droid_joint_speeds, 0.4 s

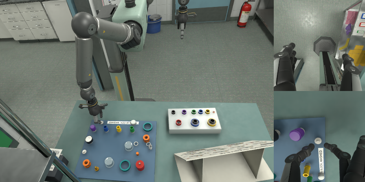R joints 23 136 -133 123 10 10 -32, -116 -544 53, 2 1 -100, -6 100 1, 26, tips 0 -23 145, 23 103 129, 0 20 146, -23 103 129. L joints 130 39 -110 134 -73 26 -86, 381 155 236, 0 0 -100, 0 -100 0, 126, tips 0 76 145, 23 -74 147, 0 -74 147, -23 -74 147. Torso joints 767. Base. Camera 313 -1157 945, -19 68 -71, 98 14 -12

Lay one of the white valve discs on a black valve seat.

[0.03, -0.03, -0.01, -0.03, 0.00, -0.01, 0.01, 0.80, 0.000, 0.000, 0.000, 0.000, 0.000, 0.000, 0.000, 0.000, 0.000, 0.000, 0.000, 0.000, 0.00, 0.00, 0.00, 0.00, 0.00, 0.00, 0.00, 0.00, 0.000, 0.000, 0.000, 0.000, 0.000, 0.000, 0.000, 0.000, 0.000, 0.000, 0.000, 0.000, 0.000, 0.000, 0.000, 0.000]
